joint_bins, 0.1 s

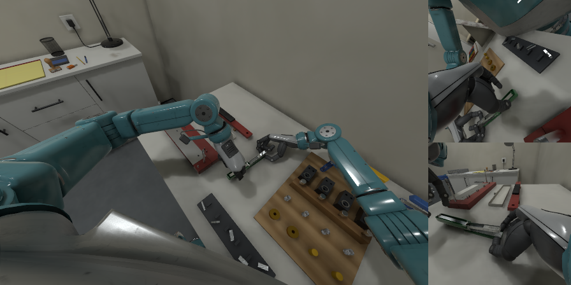R joints 57 21 -44 62 97 -75 -22, 515 -58 -1, -56 42 -71, 59 81 1, 9, tips 18 29 107, 18 62 109, 7 44 63. L joints 67 33 -66 114 89 -73 -55, 386 35 59, 13 -10 -99, 54 84 -1, 21, tips 15 -22 124, 15 -73 125, 7 -43 74. Torso joints 223. Base. Camera 173 24 488, 56 20 -80, 33 -94 0

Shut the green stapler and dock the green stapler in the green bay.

128 128 128 128 128 128 128 0 128 128 128 128 128 128 128 128 128 124 127 127 123 127 131 121 57 128 128 128 128 128 128 128 128 128 128 128 128 128
